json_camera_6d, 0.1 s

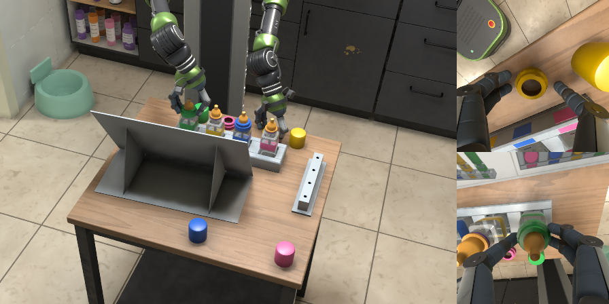R -117 -128 1872, -7 75 65, -95 -25 19, 41, tips 0 -29 145, 12 30 147, -12 29 146. L 135 -66 1978, -4 74 67, 59 56 -58, 65, tips 0 42 146, 12 -40 147, -12 -40 146. Base. Camera 1299, 4 -74 -68
{"right": {"position": [-0.117, -0.128, 1.872], "rotation": [-0.301, 0.609, -0.734, -0.951, -0.247, 0.185], "gripper": 0.041, "thumb": [0.000, -0.029, 0.145], "index": [0.012, 0.030, 0.147], "middle": [-0.012, 0.029, 0.146]}, "left": {"position": [0.135, -0.066, 1.978], "rotation": [0.806, -0.374, 0.459, 0.591, 0.564, -0.578], "gripper": 0.065, "thumb": [0.000, 0.042, 0.146], "index": [0.012, -0.040, 0.147], "middle": [-0.012, -0.040, 0.146]}, "base": [0.000, 0.000, 0.000]}

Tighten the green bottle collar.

{"right": {"position": [-0.117, -0.127, 1.871], "rotation": [-0.458, 0.558, -0.692, -0.886, -0.347, 0.307], "gripper": 0.026, "thumb": [0.000, -0.004, 0.136], "index": [0.012, 0.008, 0.141], "middle": [-0.012, 0.010, 0.141]}, "left": {"position": [0.135, -0.065, 1.978], "rotation": [0.806, -0.374, 0.459, 0.590, 0.564, -0.578], "gripper": 0.065, "thumb": [0.000, 0.042, 0.146], "index": [0.012, -0.041, 0.147], "middle": [-0.012, -0.041, 0.146]}, "base": [0.000, 0.000, 0.000]}
